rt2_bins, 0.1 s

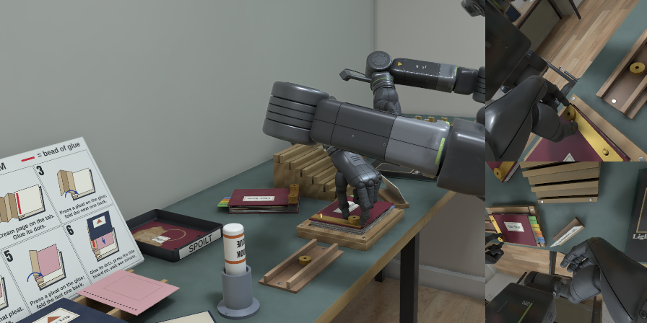R 417 -279 181, -69 71 -12, 17 0 -99, 26, tips 16 26 125, 21 67 126, 4 67 125, -12 68 121, -27 69 110. L 378 52 59, 1 0 -100, 92 -38 1, 19, tips 15 -23 125, 16 -70 125, 6 -44 68, -10 -41 60, -21 -39 54. Base. Camera -93 1082 495, 57 -78 -26, -82 -57 -6

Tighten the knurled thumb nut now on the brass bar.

0 128 128 128 128 128 128 186 128 128 128 128 128 128 128 128 128 128 128 128 128 128 128 128 128 128 128 129 169 204 128 128 128 127 128 128 128 128 129 128 129 130 128 128 128 128 128 128
